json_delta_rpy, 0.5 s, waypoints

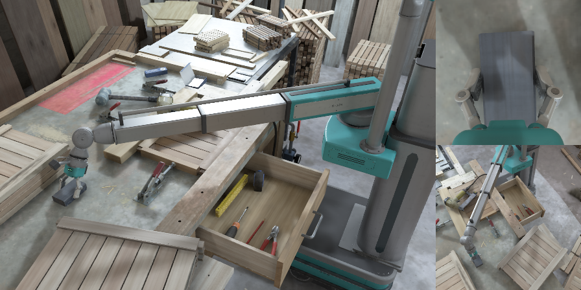R 798 848 169, 1 59 -81, 100 -1 0, 56. Camera -122 1485 1122, 38 -70 -60, -88 -48 0

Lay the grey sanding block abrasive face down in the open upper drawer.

{"arm": {"position": {"x": 0.7, "y": 0.7, "z": 113.2}, "rotation": {"roll": 0.1, "pitch": 0.0, "yaw": 0.0}, "grip": 0.67}}
